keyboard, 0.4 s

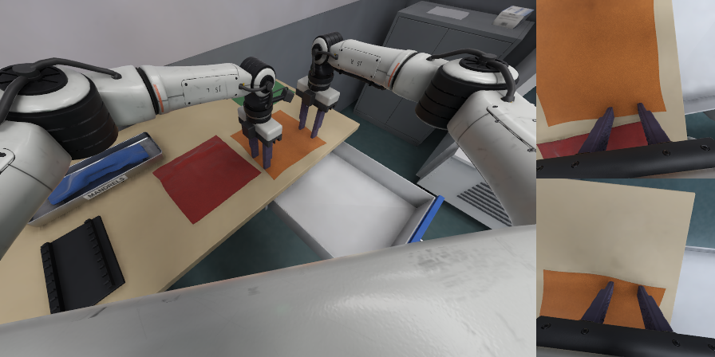R 147 446 520, 0 100 0, 64 0 -77, 50. L -23 446 379, 0 100 0, 64 0 -77, 50. Base. Head -10 56. Camera 1310, 0 83 56, 100 0 0

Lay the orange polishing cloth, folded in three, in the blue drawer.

R> r1 x6 L> x7
